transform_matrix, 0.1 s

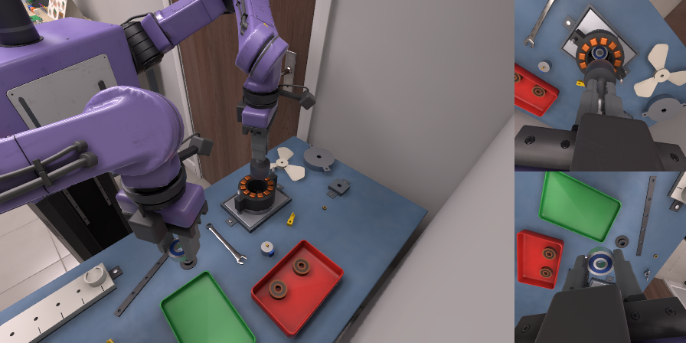R 453 -139 190, 0 0 -100, -99 -14 0, 35. L 468 136 178, 1 0 -100, -14 99 0, 11. Base. Camera 646 -289 544, -29 67 -68, 91 41 1
right matrix: 0.139 -0.990 0.000 0.453 -0.990 -0.139 0.005 -0.139 -0.005 -0.001 -1.000 0.190; gripper: 0.035
left matrix: -0.990 -0.139 0.008 0.468 -0.139 0.990 0.004 0.136 -0.009 0.002 -1.000 0.178; gripper: 0.011
base: 0.000 0.000 0.000

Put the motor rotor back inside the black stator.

right matrix: 0.139 -0.990 0.002 0.453 -0.990 -0.139 0.005 -0.139 -0.005 -0.002 -1.000 0.190; gripper: 0.000
left matrix: -0.990 -0.138 0.003 0.462 -0.138 0.990 0.002 0.132 -0.004 0.001 -1.000 0.128; gripper: 0.000
